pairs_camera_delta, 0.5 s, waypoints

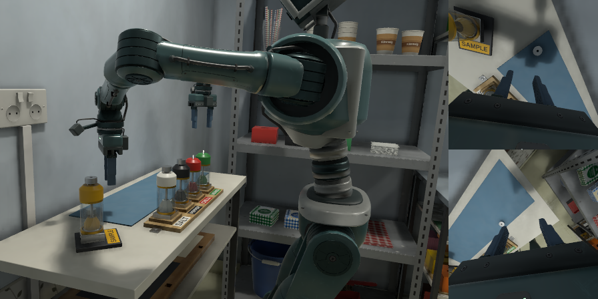R -89 -98 1436, -4 98 17, 72 -9 69, 65. L -303 76 958, -5 98 17, -42 -18 89, 42. Base. Camera 369, 5 -98 -18

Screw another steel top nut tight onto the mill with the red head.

R: position x=+0 y=+0 z=+0 | L: position x=-54 y=+52 z=+16 rotation rx=+2.2 ry=-36.8 rz=-6.1 | base forward=+0 left=+0 turn_left=+0.0
